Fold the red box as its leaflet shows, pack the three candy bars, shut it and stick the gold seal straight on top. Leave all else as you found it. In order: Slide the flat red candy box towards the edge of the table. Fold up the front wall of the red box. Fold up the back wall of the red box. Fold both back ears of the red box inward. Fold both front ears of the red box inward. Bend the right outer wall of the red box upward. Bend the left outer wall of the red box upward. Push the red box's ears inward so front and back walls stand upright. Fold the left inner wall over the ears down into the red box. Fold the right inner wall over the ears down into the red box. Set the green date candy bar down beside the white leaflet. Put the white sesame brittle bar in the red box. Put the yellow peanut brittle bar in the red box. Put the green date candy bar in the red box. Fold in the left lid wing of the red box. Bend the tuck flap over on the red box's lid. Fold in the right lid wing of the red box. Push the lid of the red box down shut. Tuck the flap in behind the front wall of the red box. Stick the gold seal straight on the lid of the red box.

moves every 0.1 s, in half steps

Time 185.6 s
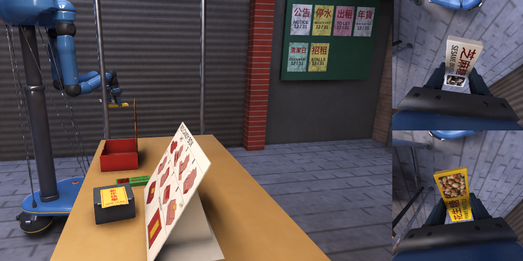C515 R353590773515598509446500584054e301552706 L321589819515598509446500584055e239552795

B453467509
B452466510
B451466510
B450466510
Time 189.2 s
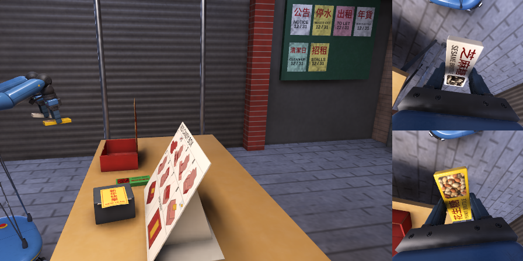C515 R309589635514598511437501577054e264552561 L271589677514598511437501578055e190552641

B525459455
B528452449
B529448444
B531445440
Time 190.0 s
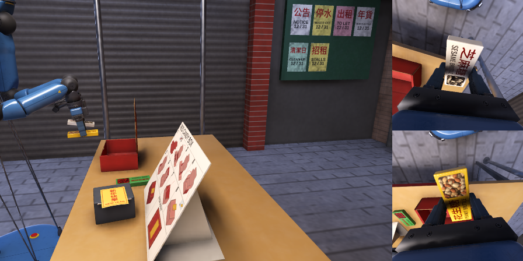C515 R368590574516598506467500595054e298552522 L347590626516599506468500595055e255552622

B526455450
B522462458
B518470466
B513479475
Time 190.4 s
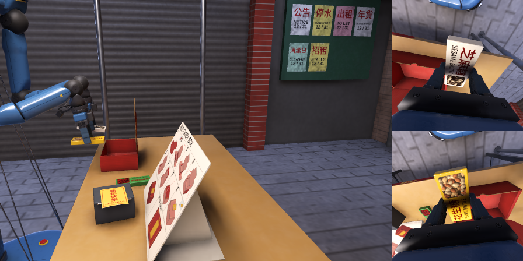C515 R382590548517598504479500598054e307552504 L368589603517599504479500598055e279552609

B508488485
hold
hold
hold
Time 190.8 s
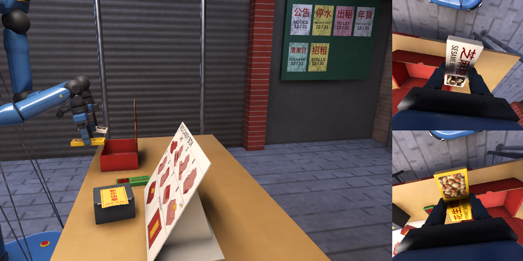C515 R383590546517598503481500598054e309552501 L370589601517599503481500598055e283552606

hold
hold
hold
hold
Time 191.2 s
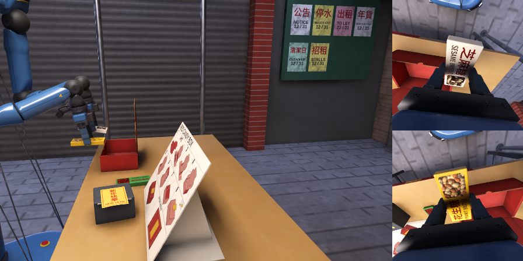C515 R383590546517598503481500598054e309552501 L370589600517599503481500598055e283552606

hold
hold
R513502501 L511502498501500497500
R531508499 L527504494
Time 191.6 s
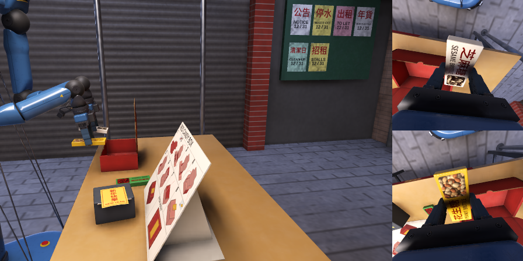C515 R385590546517598503481500598054e309552501 L371590600518598504481500598055e283552606

R557516498 L552510487501500494500
R578524498 L574516481502500489500
R587526497 L592520479503500486500
R583524497500498500500 L600520481503498486500
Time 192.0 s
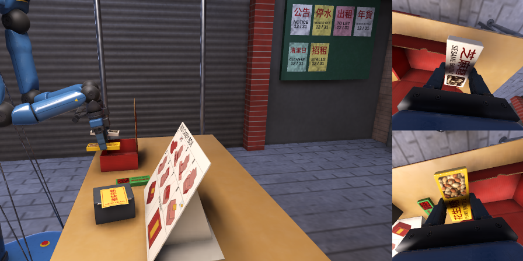C515 R402596545517599503481500598054e320551506 L389594596526597505481500598055e294552605

R562518499 L593518481503498486500
R538510499 L579514481501500487500
R516502499 L556510486501500490500
L535504491
